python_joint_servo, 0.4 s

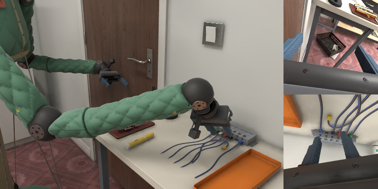R joints 33 2 5 79 27 -84 111, 969 -216 917, 45 44 -78, -86 45 -25, 42. L joints -30 31 10 120 -82 44 -63, 510 331 872, 64 -72 -26, -71 -68 16, 110. Torso joints 821. Camera 804 -965 1328, -11 93 -36, 99 12 0
right.servo_j([0.571, 0.027, 0.092, 1.372, 0.479, -1.470, 1.938])
right.gripper.move(0.042)
left.servo_j([-0.515, 0.537, 0.172, 2.094, -1.425, 0.763, -1.099])
left.gripper.move(0.110)
torso.move(0.821)

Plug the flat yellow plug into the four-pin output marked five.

right.servo_j([0.721, 0.011, -0.013, 1.153, 0.193, -1.681, 2.250])
right.gripper.move(0.015)
left.servo_j([-0.517, 0.537, 0.173, 2.095, -1.425, 0.763, -1.099])
